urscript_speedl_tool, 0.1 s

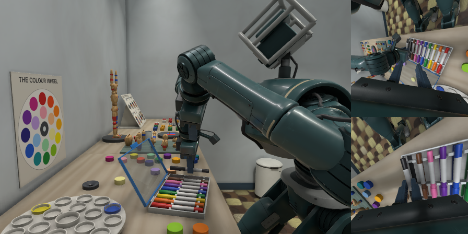R 55 282 776, 6 96 29, -21 29 -93, 11. L 53 112 600, 6 75 66, -27 65 -71, 34. Base. Camera 331, 0 13 99, 100 -1 0

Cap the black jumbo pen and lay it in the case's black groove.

speedl(in_tool([0.002, 0.009, 0.013, 0.03, 0.03, -0.01]), a=5) # right
rq_move(255) # right
speedl(in_tool([0.000, 0.000, 0.000, 0.00, 0.00, 0.00]), a=5) # left
rq_move(176) # left
set_base([0.000, 0.000, 0.00])
